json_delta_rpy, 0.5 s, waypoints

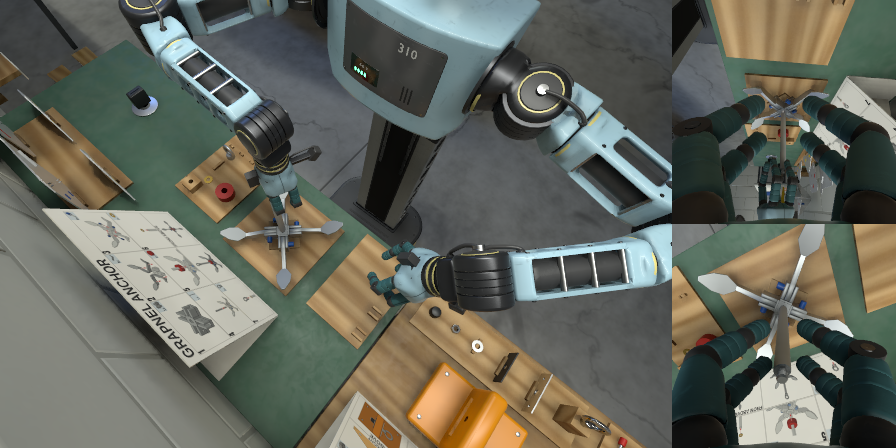R 371 -51 207, 0 0 -100, 41 91 0, 21, tips 19 -19 131, 19 18 131, -19 19 131, -19 -19 131. L 369 218 238, 3 -46 -89, 100 7 0, 30, tips 18 23 131, 19 -23 131, -19 -24 131, -19 23 131. Base. Camera 561 230 843, -31 -22 -92, -63 77 3

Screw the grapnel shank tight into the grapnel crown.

{"right": {"rotation": {"roll": 0.0, "pitch": 0.0, "yaw": -0.1}, "grip": 0.08, "thumb": {"thumb_x": 0.0, "thumb_y": 7.1, "thumb_z": 0.0}, "index": {"index_x": 0.0, "index_y": -6.8, "index_z": 0.0}, "middle": {"middle_x": 0.0, "middle_y": -6.9, "middle_z": 0.0}, "ring": {"ring_x": 0.0, "ring_y": 5.0, "ring_z": 0.0}}, "left": {"position": {"x": 0.1, "y": 0.4, "z": -0.1}, "rotation": {"roll": -0.1, "pitch": -0.1, "yaw": -0.1}, "index": {"index_x": 0.0, "index_y": 0.0, "index_z": 0.1}, "middle": {"middle_x": 0.0, "middle_y": 0.1, "middle_z": 0.0}, "ring": {"ring_x": 0.0, "ring_y": 0.1, "ring_z": 0.1}}}
